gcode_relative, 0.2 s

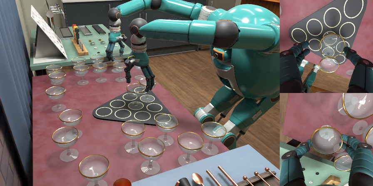R 624 -321 819, 0 1 -100, 81 58 0, 72, tips 0 -45 146, 12 43 146, -12 43 147. L 630 108 848, 0 0 -100, 55 -84 0, 92, tips 0 55 145, 12 -53 147, -12 -53 147. Base. Camera 908 927 1290, -29 -82 -49, -95 32 1

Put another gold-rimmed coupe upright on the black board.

T1 G91 G1 X-0.3 Y2.8 Z31.0 A0.0 B0.0 C0.0 S56.6
T2 G91 G1 X-13.3 Y27.6 Z2.5 A0.0 B0.0 C0.0 S92.1
